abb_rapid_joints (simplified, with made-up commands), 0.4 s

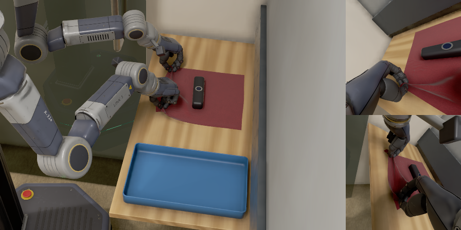R joints 3 28 -67 76 10 -51 25, 434 124 13, 3 3 -100, 75 66 4, 0, tips 16 44 121, 23 56 124, 6 55 123, -10 43 56, -22 42 51. L joints -44 -1 52 94 -15 -58 26, 466 297 12, 4 1 -100, -87 -50 -4, 0, tips 16 -44 121, 23 -56 123, 6 -56 123, -10 -43 56, -22 -42 51. Torso joints 644. Base. Camera 400 -909 1029, 5 70 -71, 100 -3 4
T_ROB_R: MoveAbsJ [2.7,27.9,-67.1,76.5,10.0,-51.5,24.9], v10, fine, tool0;
T_ROB_R: g_MoveTo 0.0;
T_ROB_R: Set_thumb [16.0,43.8,121.0];
T_ROB_R: Set_index [23.0,56.1,123.8];
T_ROB_R: Set_middle [6.3,55.0,123.2];
T_ROB_R: Set_ring [-10.1,42.6,55.7];
T_ROB_R: Set_little [-22.0,42.1,50.8];
T_ROB_L: MoveAbsJ [-44.3,-1.0,52.1,94.4,-15.1,-57.6,26.4], v10, fine, tool0;
T_ROB_L: g_MoveTo 0.0;
T_ROB_L: Set_thumb [16.0,-43.7,120.9];
T_ROB_L: Set_index [22.5,-56.2,123.2];
T_ROB_L: Set_middle [6.4,-56.4,122.6];
T_ROB_L: Set_ring [-9.7,-43.2,55.7];
T_ROB_L: Set_little [-21.8,-41.5,50.7];
Set_torso [644.0];
Set_base [0.0,0.0,0.0];

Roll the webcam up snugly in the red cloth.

T_ROB_R: MoveAbsJ [3.1,28.4,-66.9,77.4,10.8,-53.0,24.1], v10, fine, tool0;
T_ROB_R: Set_thumb [17.0,51.9,118.3];
T_ROB_R: Set_index [22.2,51.7,122.8];
T_ROB_R: Set_middle [5.7,50.6,121.4];
T_ROB_R: Set_ring [-10.6,42.2,56.0];
T_ROB_R: Set_little [-21.6,42.1,50.9];
T_ROB_L: MoveAbsJ [-44.1,-0.1,52.1,95.3,-15.5,-59.3,25.5], v10, fine, tool0;
T_ROB_L: Set_thumb [16.4,-49.2,118.7];
T_ROB_L: Set_index [21.9,-52.8,122.2];
T_ROB_L: Set_middle [5.4,-53.4,121.6];
T_ROB_L: Set_ring [-9.8,-43.5,55.5];
T_ROB_L: Set_little [-21.3,-41.0,51.0];
Set_base [0.0,-0.1,0.0];
